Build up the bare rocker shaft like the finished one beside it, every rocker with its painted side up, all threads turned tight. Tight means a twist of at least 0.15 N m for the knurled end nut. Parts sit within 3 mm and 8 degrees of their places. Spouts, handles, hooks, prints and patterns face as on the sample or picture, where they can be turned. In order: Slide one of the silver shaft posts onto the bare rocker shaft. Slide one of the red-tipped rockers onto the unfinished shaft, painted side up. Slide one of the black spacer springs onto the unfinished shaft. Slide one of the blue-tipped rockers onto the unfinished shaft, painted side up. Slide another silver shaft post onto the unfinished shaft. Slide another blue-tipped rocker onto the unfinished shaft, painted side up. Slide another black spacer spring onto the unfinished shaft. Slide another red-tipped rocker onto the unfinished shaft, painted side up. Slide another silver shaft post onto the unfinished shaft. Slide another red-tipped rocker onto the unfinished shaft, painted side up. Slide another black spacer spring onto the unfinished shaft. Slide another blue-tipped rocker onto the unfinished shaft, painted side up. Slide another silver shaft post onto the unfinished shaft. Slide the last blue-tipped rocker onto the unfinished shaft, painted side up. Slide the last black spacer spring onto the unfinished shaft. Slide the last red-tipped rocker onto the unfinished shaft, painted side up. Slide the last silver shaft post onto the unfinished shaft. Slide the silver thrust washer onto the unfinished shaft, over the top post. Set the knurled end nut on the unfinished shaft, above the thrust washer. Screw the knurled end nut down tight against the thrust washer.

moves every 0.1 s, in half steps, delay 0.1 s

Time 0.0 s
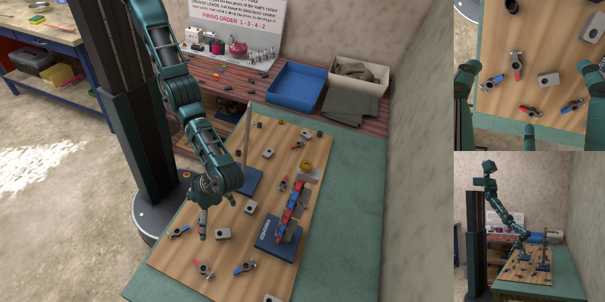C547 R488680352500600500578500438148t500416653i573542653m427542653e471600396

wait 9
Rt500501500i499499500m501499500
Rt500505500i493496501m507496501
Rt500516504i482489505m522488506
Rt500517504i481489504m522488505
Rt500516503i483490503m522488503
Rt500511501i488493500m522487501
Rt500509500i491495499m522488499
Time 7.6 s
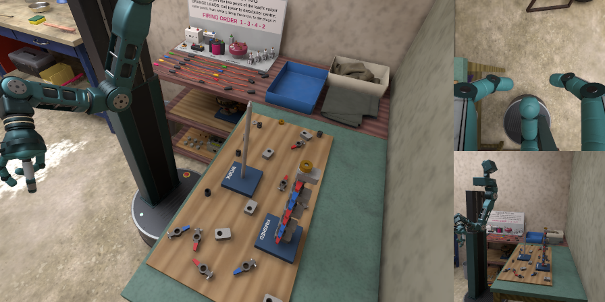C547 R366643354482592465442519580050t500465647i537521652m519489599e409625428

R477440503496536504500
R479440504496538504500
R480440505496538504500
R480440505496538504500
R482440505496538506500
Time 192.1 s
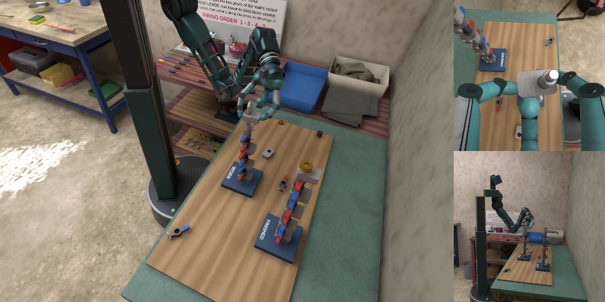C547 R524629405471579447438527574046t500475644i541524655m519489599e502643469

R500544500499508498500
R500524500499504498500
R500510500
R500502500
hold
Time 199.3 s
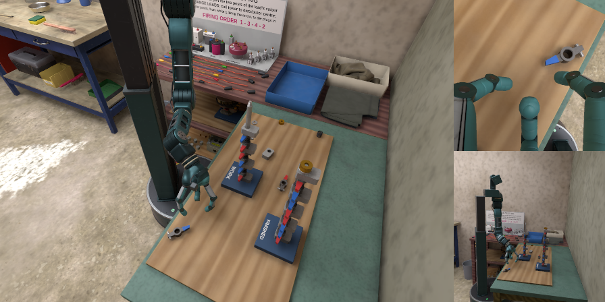C547 R477697366504587451411526537051t500466646i540523653m519489599e459655467

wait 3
Rt500499501
hold
Rt500499501
Rt500499501
hold
R499500498500498500500
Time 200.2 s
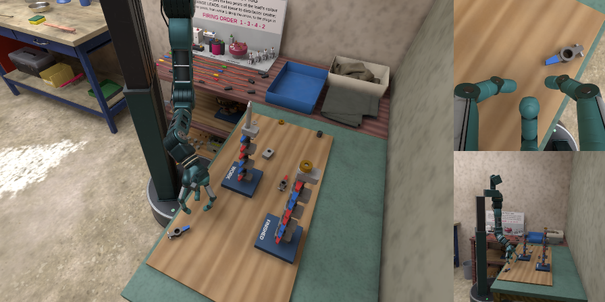C547 R477697366504587451411526537041t500470646i530518653m519489599e459655467

R492504488
R485508479499496503500
R479518472497492508500
R480528470497488513500
R491536478498490510500
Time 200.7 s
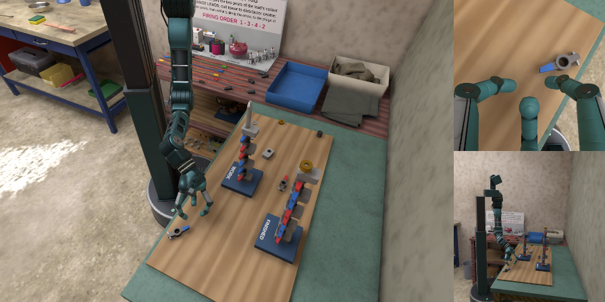C547 R474700361503586450408522533041t500470647i530518653m519489599e458653463

R502538486498494505500
R514526479
R521510467
R519500457
R508500453
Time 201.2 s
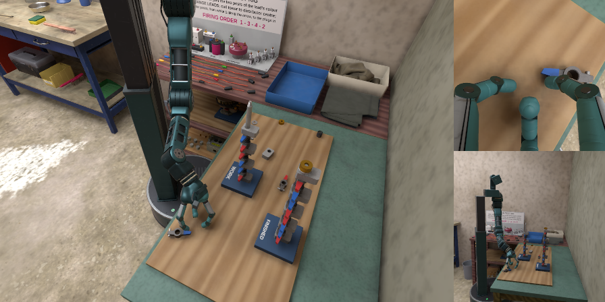C547 R476706354502586449406519529041t500470647i530517653m519489599e458648455

R494498454
R483498457
R477498467
R478498478
R487500488
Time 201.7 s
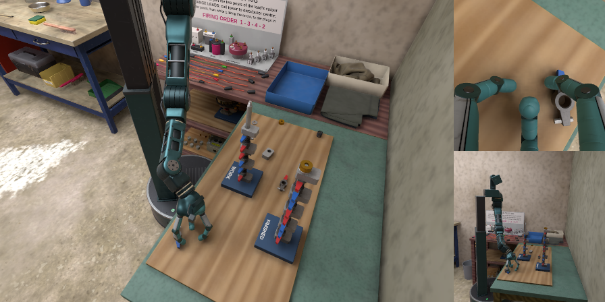C547 R473706343502586449406519529041t500470647i530517653m519489599e457636440

hold
hold
hold
R504490503498500501500t500502498
R504478504496500504500
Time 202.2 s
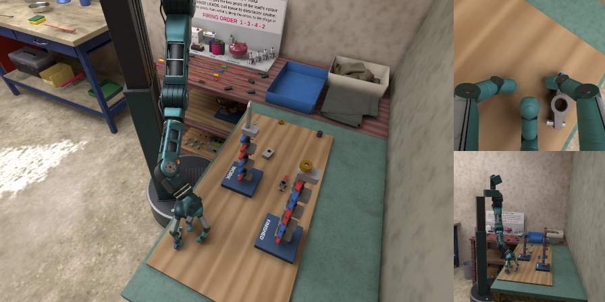C547 R472706342502586449406519529041t500470646i530517653m519489599e456633437

R495468507490500507500
R479464508484502513500
R456474515479504515500
R444490522477506516500
R457518517482504514500
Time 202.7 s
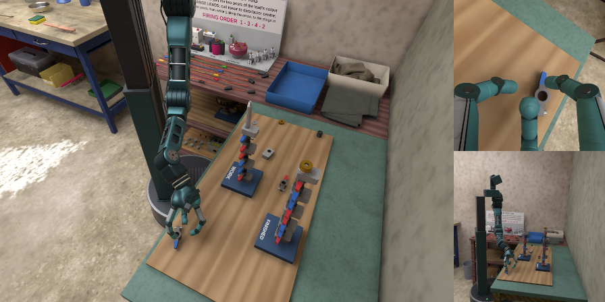C547 R465698345492578438405513529040t500472645i530517653m519489599e457644449

R479536508489502510500
R492538502496502504500
R497530499
R499514498
R498504501
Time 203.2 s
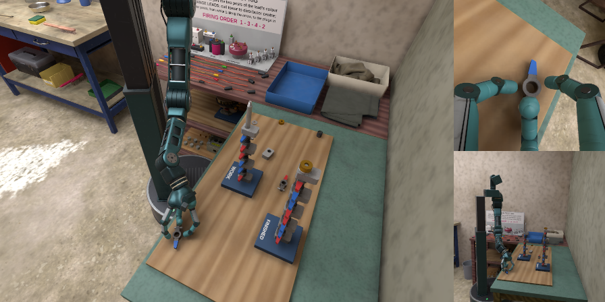C547 R461706346487573433405510530040t500472645i530517653m519489599e456648454

hold
hold
Rt500505499i495497501
Ri496498501
Ri496498501
Ri496498501
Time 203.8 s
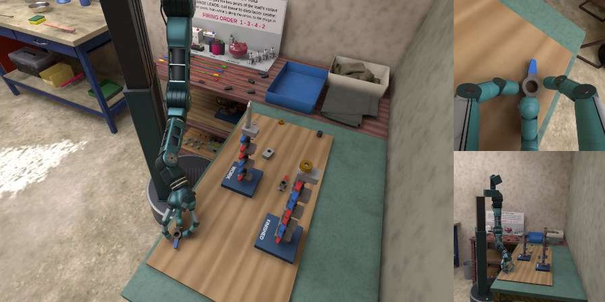C547 R461706347487573433405510530035t500475644i527516653m519489599e456648454

Ri496498501
Ri496498501
Ri495497500
Rt500500501i495497500
Ri494497500
Ri495497499
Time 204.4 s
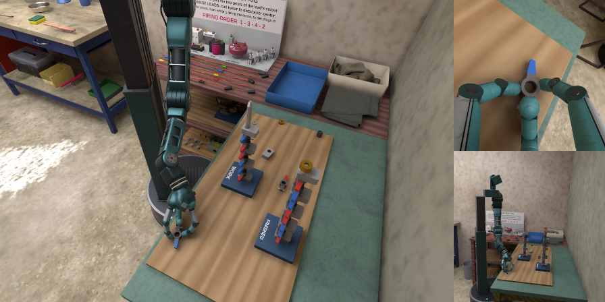C547 R461706347487573433405510530029t500476644i521512655m519489599e456648454

Ri494496499
Rt500501498i494496498
hold
Rt500501498
Rt500502498
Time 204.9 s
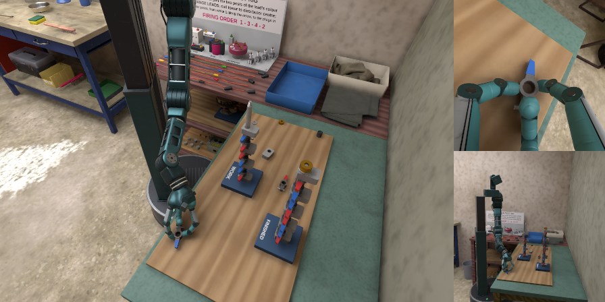C547 R461706347487573433405510530027t500476644i518510655m519489599e456648454

R500502500t500504498
Rt500506497i496498499
hold
hold
R500486500
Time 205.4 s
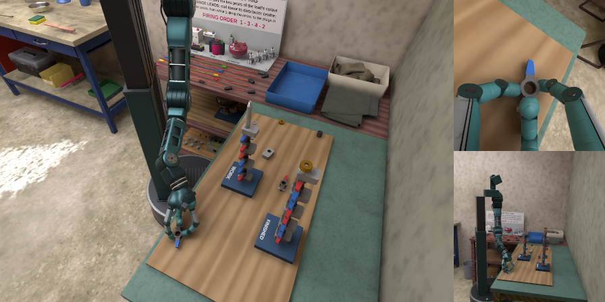C547 R461706347487573433405510530027t500478642i518511655m519489599e456648454

R503466501
R514438506
R527418513
R536404518500502500500
R542400521500504500500
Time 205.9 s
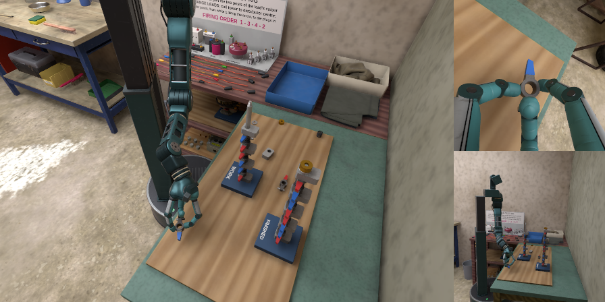C547 R465692348487573433405510530027t500478642i519511656m519489599e457650457

R547400521500504500500
R549402522500506500500
R553402520500508500500
R554402522500510500500
R556404523500512500500
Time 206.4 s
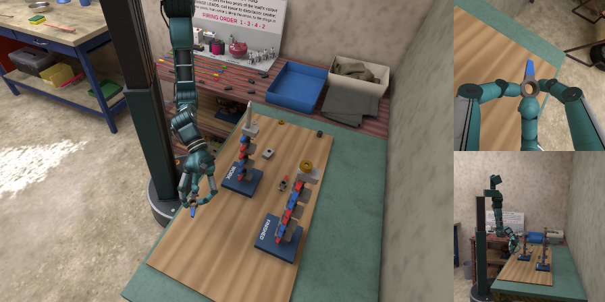C547 R478665354483573434407510535027t500478642i519511656m519489599e463651459

R559406524500514500500
R562410525500514500500
R565412526500516500500
R568414528500520500500
R568418533500520500500
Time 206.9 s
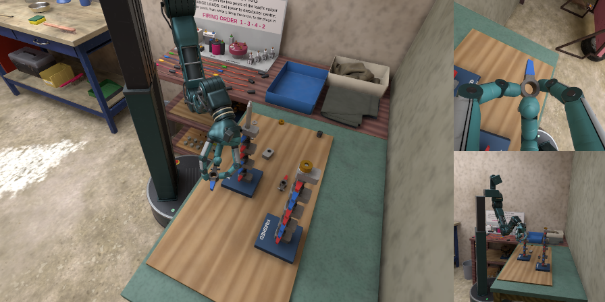C547 R494640361474573437413510548027t500478642i519511656m519489599e475645452

R570422541500520500500
R571422547500520500500
R568428555500520500500
R563434562500518500500
R558440574500514500500
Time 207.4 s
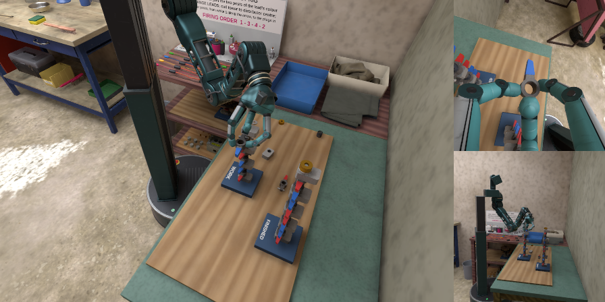C547 R513620373463574443423510563027t500478642i519511656m519489599e495633449

R551448582500512500500
R543456588500508500500
R534464584500506500500
R524474564
R512484541
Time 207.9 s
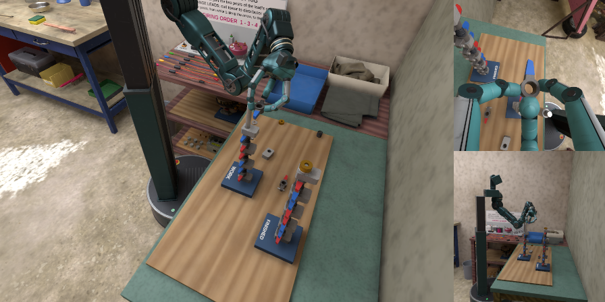C547 R525608395459574446429511569027t500478642i519511656m519489599e512627456

R505494520
hold
R499500498
hold
hold
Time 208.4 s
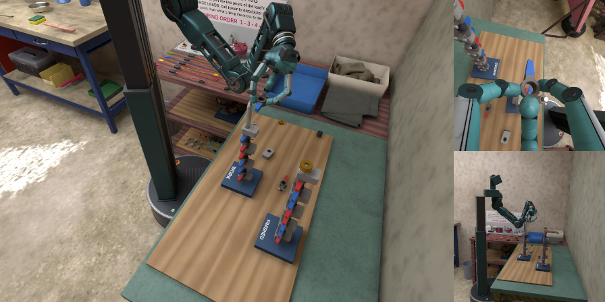C547 R526607398459574446429511569027t500478642i519511656m519489599e515626459

hold
R491498509
R482500518
R475502526501500502500
R472506528
R478512522503500501500
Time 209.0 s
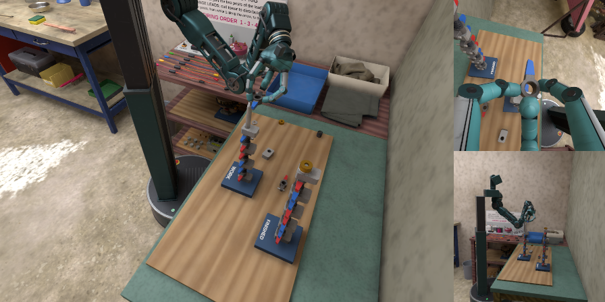C547 R522607402458574447429510569027t500478642i519511656m519489599e514627460

R485518514
R492524506501500502500
R498528501
R500532500
R500538500500502500500
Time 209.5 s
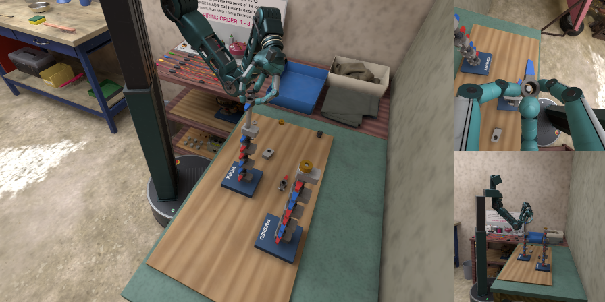C547 R519612405458574447428509569027t500478642i519511656m519489599e511633463

R501554502500506500500t500499502
R503570501500508500500
R502570499500508500500t500499502
R502558499500506500500
R502540499t500502499
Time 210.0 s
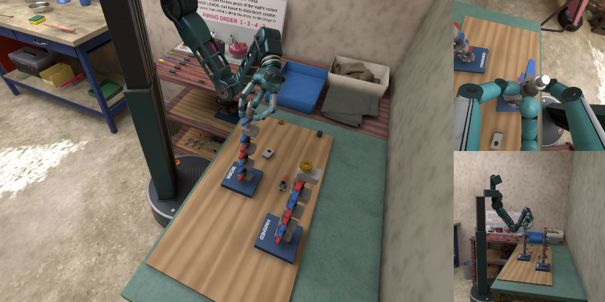C547 R519628405455574450432508573027t500476644i518511656m519489599e504642469

R502524499499502498500t500503498
hold
R500502500
hold
hold
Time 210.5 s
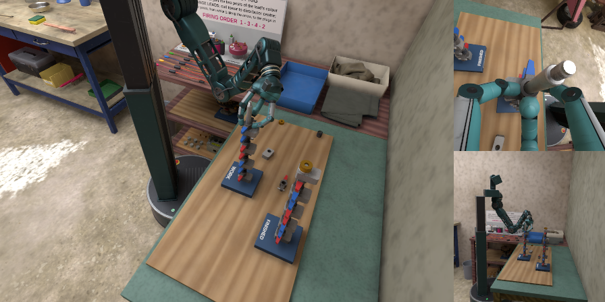C547 R519634405454574450434509574027t500477643i518511656m519489599e501645471

Rt500492502i504502499
hold
Rt500492501i504502499
Rt500498500i504502499
Rt500501500i504502499
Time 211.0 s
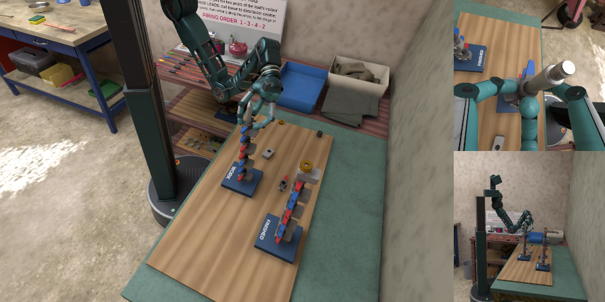C547 R519634405455574450434509574034t500470645i521512655m519489599e501645471

Rt500502500i504502499
R500500500t500502500i504502499
Ri504502499
Ri505503499
hold
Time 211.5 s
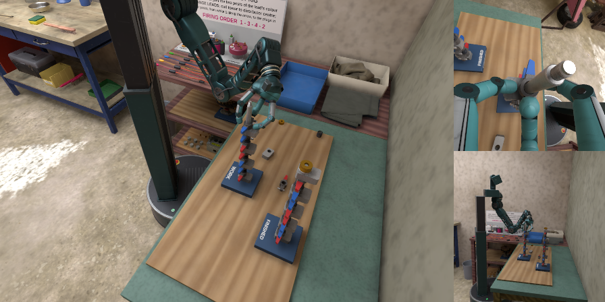C547 R519634405454574450434509574037t500471645i527515653m519489599e501645471

hold
R502486504t500498502
R504472512501498502500
R519470537501496502500
R535478565500492500500
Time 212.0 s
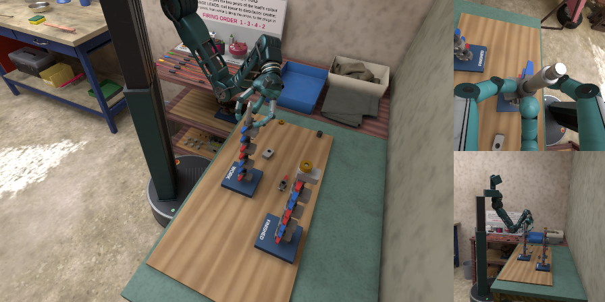C547 R519631406454574450433509574041t500470646i530518652m519489599e502643470

R551498579500486500500
R564520582500480500500
R568540573501476502500
R571550565501472502500
R572556558500470500500
